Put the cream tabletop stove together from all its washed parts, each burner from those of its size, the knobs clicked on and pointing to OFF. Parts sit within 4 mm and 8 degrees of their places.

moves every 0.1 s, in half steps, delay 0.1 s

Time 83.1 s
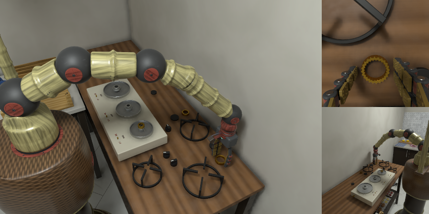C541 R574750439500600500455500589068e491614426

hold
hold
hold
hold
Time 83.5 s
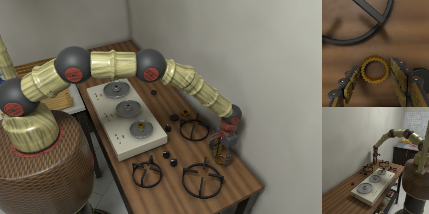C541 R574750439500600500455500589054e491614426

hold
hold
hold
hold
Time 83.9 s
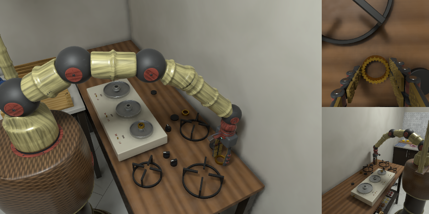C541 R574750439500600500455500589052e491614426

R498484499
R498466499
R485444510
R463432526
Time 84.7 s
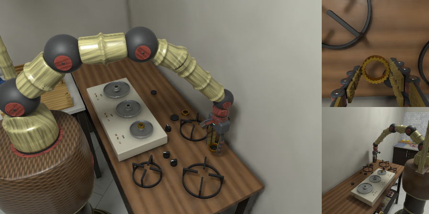C541 R563734448501600500455500589052e484596431

R417480569
R417484566
R417486566
R416486568
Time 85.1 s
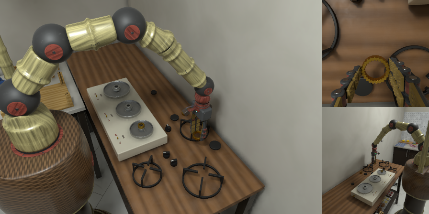C541 R546730463501600500455501589052e475585440

R417486569
R417488566
R417488566
R417486566
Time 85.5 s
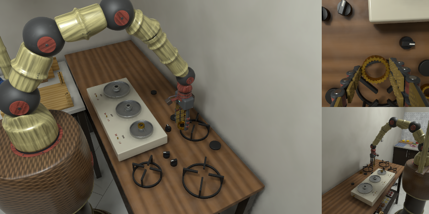C541 R528728479501600500455501589052e465578449

R418486567
R418486567
R417488566
R417488566
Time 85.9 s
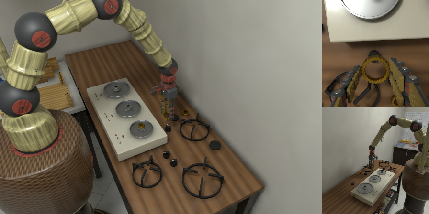C541 R510726494501600500455501589052e455574457

R418486567
R418486567
R418488567
R418488567
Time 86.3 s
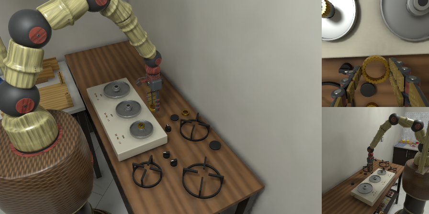C541 R492724509501600500455501589052e445571466

R418486567
R418486567
R418486567
R418486567
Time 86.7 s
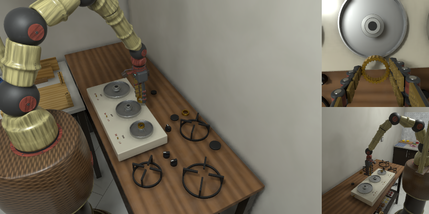C541 R474723525501600500455501589052e435569473

R418486567
R418488567
R418488567
R418490567
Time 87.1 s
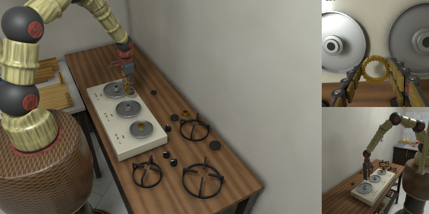C541 R456720540501600500455501589052e424569481

R426492562
R436498552
R452504538
R471508521
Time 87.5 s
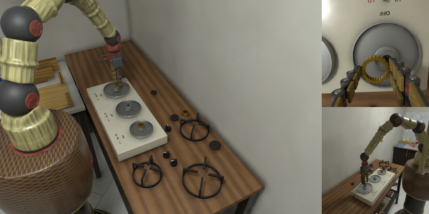C541 R440720554501600500455501589052e415572488

R486508509
hold
hold
hold
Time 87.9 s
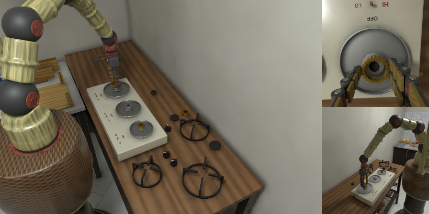C541 R436722557500600500455500589052e413574490

hold
hold
hold
R500496496
hold
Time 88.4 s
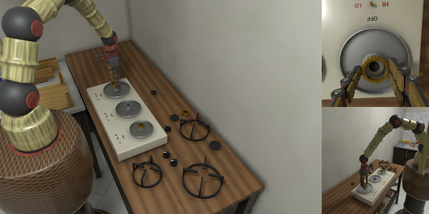C541 R436722557500600500455500589052e413574490

hold
hold
hold
R497500496
R498504495
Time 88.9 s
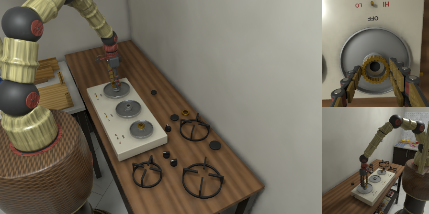C541 R436722557500600500455500589052e413574490

R498506495
R499506497
R499506497
R499506497
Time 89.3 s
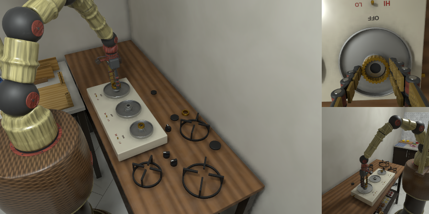C541 R436724557500600500455500589052e414575491

R497506496
R497506496
R497508496
R499496497
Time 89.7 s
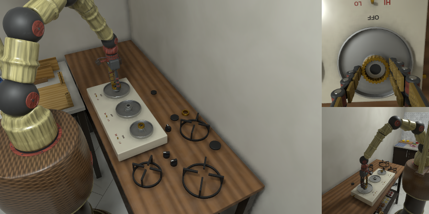C541 R436726557500600500455500589052e414576491

hold
hold
R497496496
hold
hold
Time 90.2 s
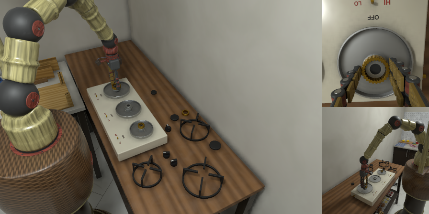C541 R436726557500600500455500589052e414576491

R497496496500500500515
hold
hold
hold
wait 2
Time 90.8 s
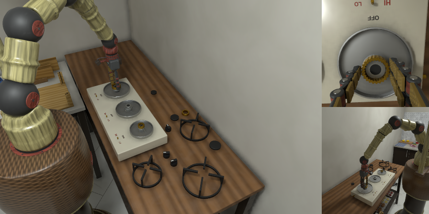C541 R436726557500600500455500589057e414576491

hold
hold
R499494497
R499480497
R502462496500500500491
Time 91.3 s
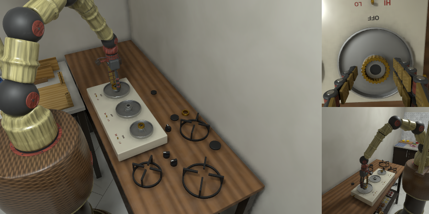C541 R436725557500600500455500589067e414576491

R521456491
R546464482
R574480472
R595496467
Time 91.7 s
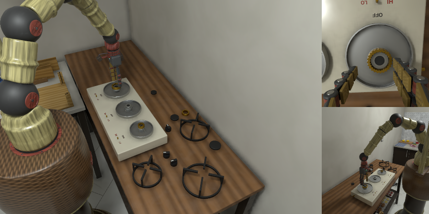C541 R441718555500600500455500589066e416571487

R602508466
R600516465
R597520463
R597520463
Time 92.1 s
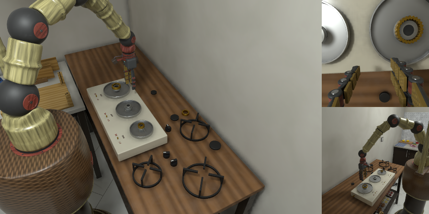C541 R463720548499600500455500589058e428574484

R598522462
R597524463
R597524463
R599522464
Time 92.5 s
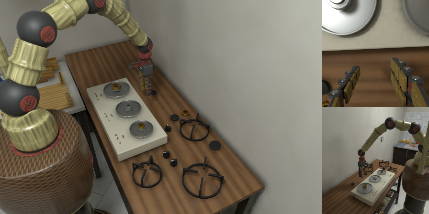C541 R484726541499600500455500589058e440580482

R599522464
R597524463
R598526466
R598526466
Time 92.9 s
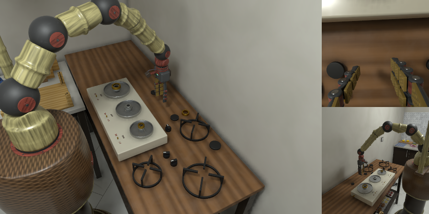C541 R506732534499600500455500589058e453589478

R596528465
R593528466
R578528469
R561526476
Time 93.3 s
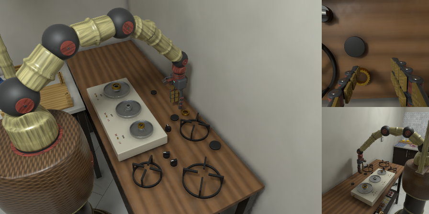C541 R528738527499600500455500589058e465602474

R536528488
R513532493
R501530498
R499522497
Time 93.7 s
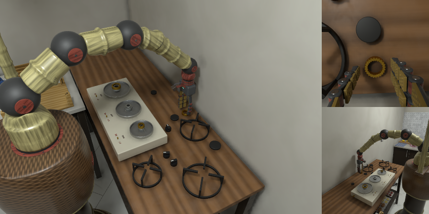C541 R537746523499600500455500589058e470611473

R499510497
R497502496
hold
hold
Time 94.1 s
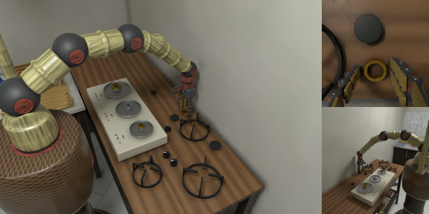C541 R537750523500600500455500589058e471614473

hold
R498496499500500500472
hold
hold
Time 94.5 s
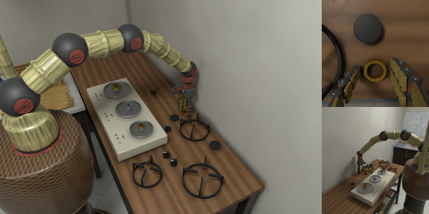C541 R537750524500600500455500589058e471614473

hold
hold
hold
hold
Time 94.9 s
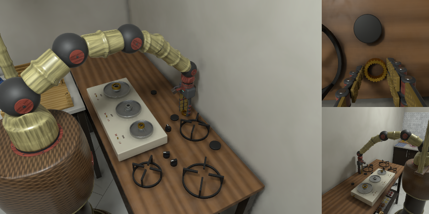C541 R537750524500600500455500589043e471614473

hold
R497494496
R497480496
R493460496
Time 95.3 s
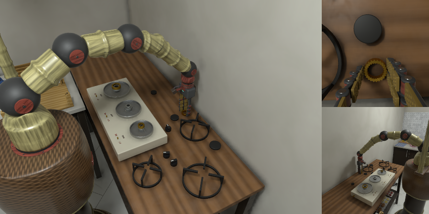C541 R537749523500600500455500589042e471614473

R473440495
R450430491
R427434488500500500500
R413446485
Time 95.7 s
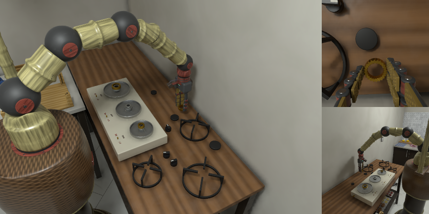C541 R530737523501600500455500589042e467602472

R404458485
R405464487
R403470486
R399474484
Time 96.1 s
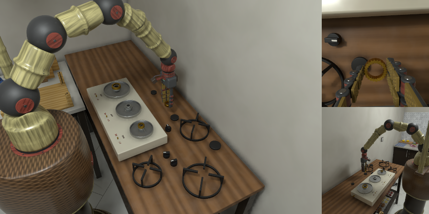C541 R510729520501600500455500589042e456585471

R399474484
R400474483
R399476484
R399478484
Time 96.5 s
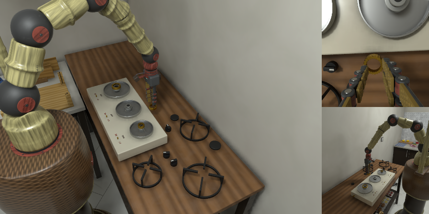C541 R488724517501600500455500589029e444573470

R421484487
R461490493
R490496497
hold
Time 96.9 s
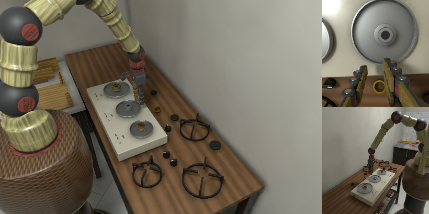C541 R475722516501600500455500589030e435566468

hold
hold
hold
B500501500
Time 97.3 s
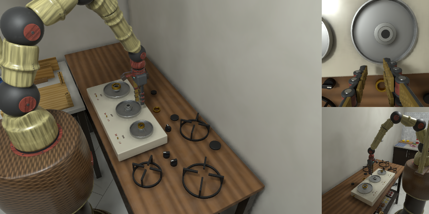C541 R475722516500600500455500589030e436567469

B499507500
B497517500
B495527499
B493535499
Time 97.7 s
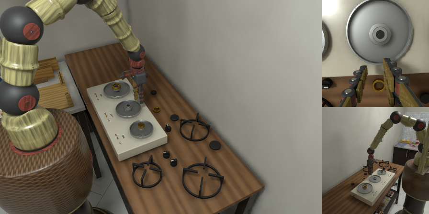C541 R474722519500600500455500589030e434567472

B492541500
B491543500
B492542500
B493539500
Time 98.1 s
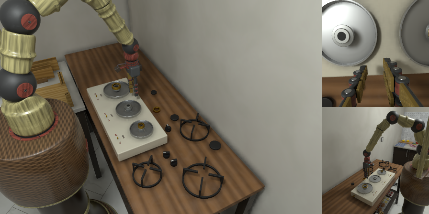C541 R465722537500600500455500589030e426567487

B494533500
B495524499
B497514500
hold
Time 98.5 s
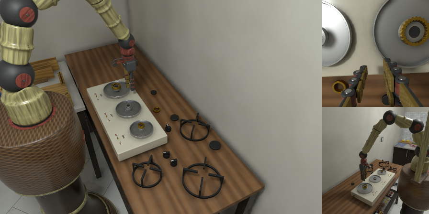C541 R460722548500600500455500589030e420566499

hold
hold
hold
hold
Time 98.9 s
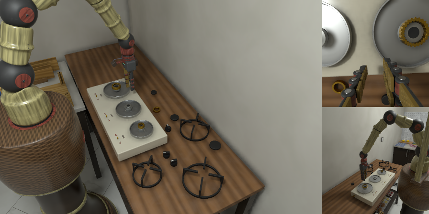C541 R460722547500600500455500589030e420566500

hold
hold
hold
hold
